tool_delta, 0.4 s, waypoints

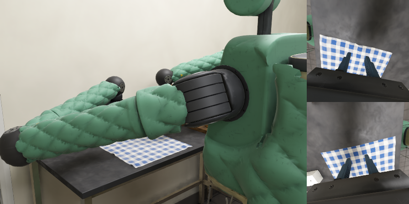R 53 487 1512, 1 100 -1, 65 -1 -76, 41. L -165 487 1322, 0 100 0, -65 0 76, 41. Base. Camera 583, 0 25 97, 100 1 0

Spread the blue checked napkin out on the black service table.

R498499582502500499500 L496497582500499499500 B500500500
